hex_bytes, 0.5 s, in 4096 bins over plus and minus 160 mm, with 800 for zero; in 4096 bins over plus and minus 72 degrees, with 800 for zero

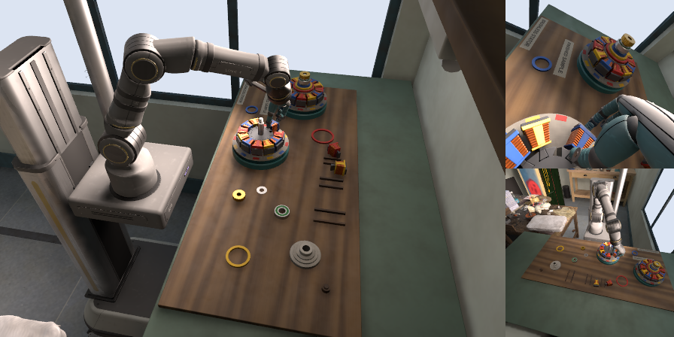R 61 680 898, -28 95 -12, 61 28 74, 17, tips 14 19 104, 14 59 105, 6 37 53. Base. Camera 765, 0 69 72, 100 0 0

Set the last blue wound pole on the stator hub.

7F67C07097FD80781BBE17F87418237FD8B1825800800800800800800
